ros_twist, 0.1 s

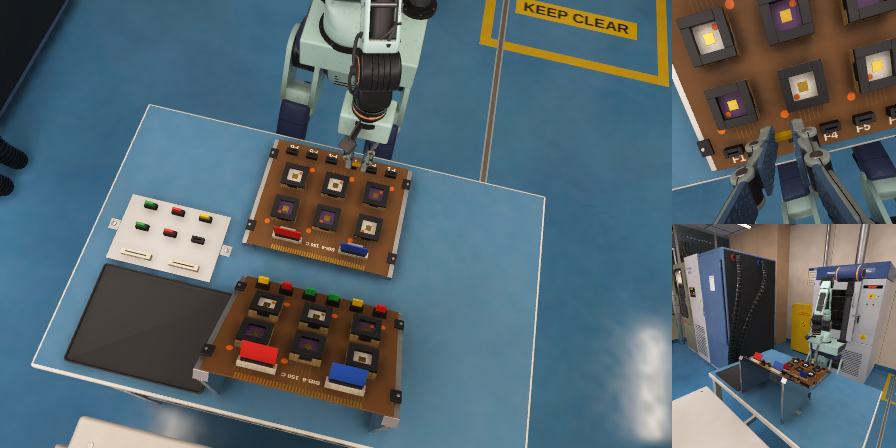R 345 83 948, 2 -1 -100, 0 -100 1, 18. Base. Camera 925 97 1918, -40 -2 -91, -22 97 7

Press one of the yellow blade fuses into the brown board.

twist: {linear: {x: -0.069, y: 0.090, z: -0.065}, angular: {x: 0.00, y: 0.00, z: 0.00}}
gripper: {position: 0.010}
cmd_vel: {linear: {x: 0.000, y: 0.000}, angular: {z: 0.00}}
